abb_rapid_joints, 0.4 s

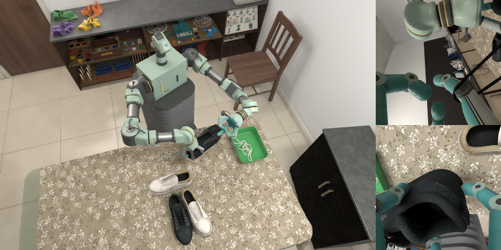R joints 106 39 -103 98 -98 90 -2, 511 -158 247, -1 21 -98, -85 -51 -10, 91, tips 0 -58 146, 45 21 146, -47 21 147. L joints 72 15 -37 70 137 -75 -11, 612 -59 460, 2 -100 -6, -29 5 -95, 9, tips 0 -1 146, 16 -9 109, -16 -10 109. Torso joints 354. Base. Camera 994 -568 1564, -41 32 -85, 64 77 -1
T_ROB_R: MoveAbsJ [105.5,39.2,-103.0,98.4,-98.1,89.7,-1.9], vmax, fine, tool0;
T_ROB_R: g_MoveTo 90.5;
T_ROB_R: Set_thumb [0.0,-58.3,146.4];
T_ROB_R: Set_index [45.3,21.2,146.4];
T_ROB_R: Set_middle [-47.1,20.9,146.6];
T_ROB_L: MoveAbsJ [72.3,14.9,-37.5,70.0,136.9,-75.0,-10.8], vmax, fine, tool0;
T_ROB_L: g_MoveTo 9.4;
T_ROB_L: Set_thumb [0.0,-0.7,146.0];
T_ROB_L: Set_index [16.2,-9.3,108.7];
T_ROB_L: Set_middle [-16.1,-9.6,108.7];
Set_torso [353.5];
Set_base [0.0,0.0,0.0];

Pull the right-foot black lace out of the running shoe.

T_ROB_R: MoveAbsJ [105.6,39.2,-103.0,98.4,-98.0,89.8,-2.2], vmax, fine, tool0;
T_ROB_R: g_MoveTo 75.4;
T_ROB_R: Set_thumb [-1.0,-28.2,142.4];
T_ROB_R: Set_index [27.5,7.0,142.3];
T_ROB_R: Set_middle [-19.1,-2.8,137.5];
T_ROB_L: MoveAbsJ [78.6,16.3,-39.9,62.7,142.1,-85.4,-8.3], vmax, fine, tool0;
T_ROB_L: g_MoveTo 9.6;
T_ROB_L: Set_thumb [0.0,-1.2,146.3];
T_ROB_L: Set_index [15.7,-9.1,109.0];
T_ROB_L: Set_middle [-16.1,-9.7,108.7];
Set_base [0.0,-0.1,0.0];
